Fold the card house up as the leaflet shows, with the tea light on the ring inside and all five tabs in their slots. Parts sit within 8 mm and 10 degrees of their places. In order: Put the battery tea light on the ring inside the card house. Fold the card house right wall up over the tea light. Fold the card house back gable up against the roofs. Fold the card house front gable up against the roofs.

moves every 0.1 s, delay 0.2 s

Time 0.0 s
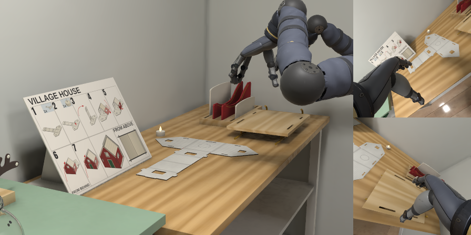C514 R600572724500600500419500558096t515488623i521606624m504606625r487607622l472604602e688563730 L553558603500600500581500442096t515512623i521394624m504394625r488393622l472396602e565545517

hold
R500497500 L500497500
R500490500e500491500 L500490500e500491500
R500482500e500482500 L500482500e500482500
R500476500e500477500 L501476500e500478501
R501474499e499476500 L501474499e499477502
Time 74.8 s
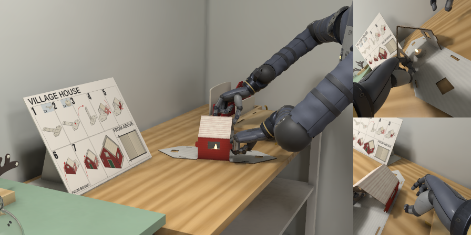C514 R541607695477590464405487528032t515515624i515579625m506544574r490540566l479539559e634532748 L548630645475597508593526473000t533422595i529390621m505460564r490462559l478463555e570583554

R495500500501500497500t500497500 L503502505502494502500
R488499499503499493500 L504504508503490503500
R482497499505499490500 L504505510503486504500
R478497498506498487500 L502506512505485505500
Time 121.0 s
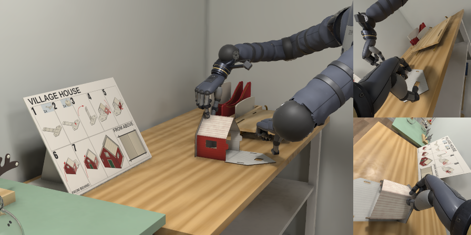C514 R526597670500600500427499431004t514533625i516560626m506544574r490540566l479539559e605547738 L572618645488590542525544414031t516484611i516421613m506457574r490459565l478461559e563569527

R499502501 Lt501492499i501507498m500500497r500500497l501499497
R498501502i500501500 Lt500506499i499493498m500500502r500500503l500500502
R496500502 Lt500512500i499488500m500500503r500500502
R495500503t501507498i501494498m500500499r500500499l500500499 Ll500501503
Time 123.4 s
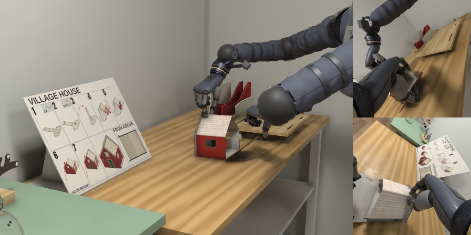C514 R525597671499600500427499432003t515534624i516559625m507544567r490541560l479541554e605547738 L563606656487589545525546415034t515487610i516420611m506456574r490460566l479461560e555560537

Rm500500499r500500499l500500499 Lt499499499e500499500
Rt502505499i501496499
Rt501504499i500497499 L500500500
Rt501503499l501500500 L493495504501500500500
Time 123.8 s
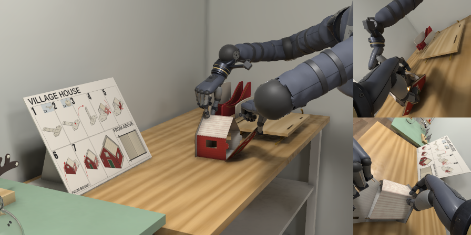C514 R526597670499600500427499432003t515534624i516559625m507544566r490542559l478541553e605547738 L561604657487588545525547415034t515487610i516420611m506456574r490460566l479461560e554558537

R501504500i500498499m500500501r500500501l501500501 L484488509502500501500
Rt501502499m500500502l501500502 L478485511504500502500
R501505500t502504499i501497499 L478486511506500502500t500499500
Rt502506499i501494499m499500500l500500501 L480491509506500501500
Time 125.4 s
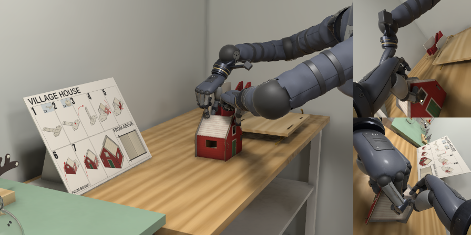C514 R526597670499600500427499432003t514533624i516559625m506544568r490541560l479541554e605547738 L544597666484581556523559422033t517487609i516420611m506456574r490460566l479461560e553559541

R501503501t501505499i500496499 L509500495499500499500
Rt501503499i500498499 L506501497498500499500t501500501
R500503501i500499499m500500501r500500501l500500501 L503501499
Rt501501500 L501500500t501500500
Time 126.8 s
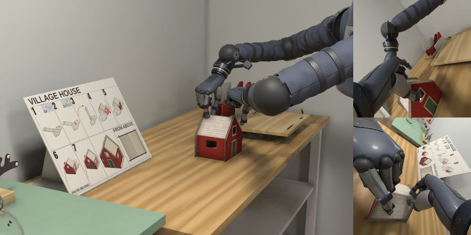C514 R526596671500600500427500432006t514532624i516561625m506544569r491541561l478540555e605547738 L549591660484582555523557421054t515500624i515406625m506456574r490460566l479461560e552553534

R503472506t501488500m500500502 L497479471t499500500e502478471
R506471511t501491500i500510501m500500502r499500502l500500502 L496483473e504480473
R511474518m500500503r500500502 L498488480500500500500e504484480
R513479522r500500502l501500502 L499492488
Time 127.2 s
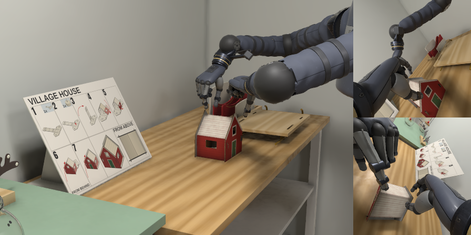C514 R527587671500600500427500432023t514520624i515573625m506544571r490541562l478540556e605544739 L549582650484582555523557421054t516500625i515406626m506456574r490460566l479461560e552545525

R511485520m500500502r500500502 L500496495
R507490514
R502495506r500499501l500499501
R500499501r500499501
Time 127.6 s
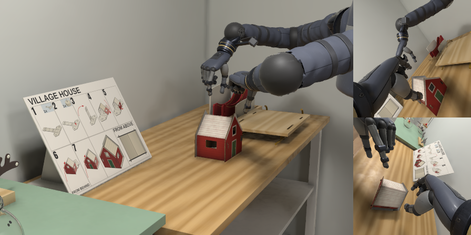C514 R532577680500600500427500432029t515517624i515577626m506544574r490541565l479540559e613537744 L548578644484582555523557421054t515500625i515406626m506456574r490460566l479461560e553540519

hold
L500500500
hold
hold
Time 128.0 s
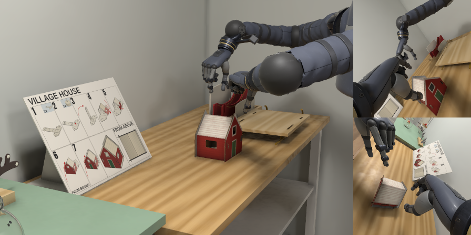C514 R532576681500600500427500432029t515517624i515577626m506544574r490540566l478539560e614537744 L548578644484582555523557421054t515500625i515406626m506456574r490460566l479461560e553540519

R500500500
hold
hold
hold
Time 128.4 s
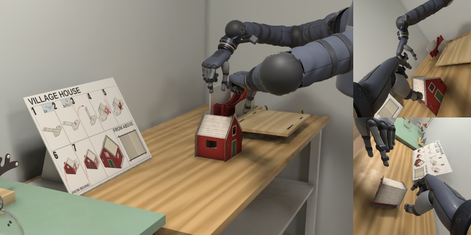C514 R532576681500600500427500432029t515517624i515577626m506544574r490540566l478539560e614537744 L548578644484582555523557421054t515500625i515406626m506456574r490460566l479461560e553540519

hold
hold
hold
hold
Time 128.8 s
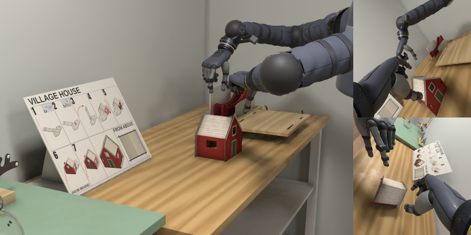C514 R532576681500600500427500432029t515517624i515577626m506544574r490540566l478539560e614537744 L548578644484582555523557421054t515500625i515406626m506456574r490460566l479461560e553540519

done
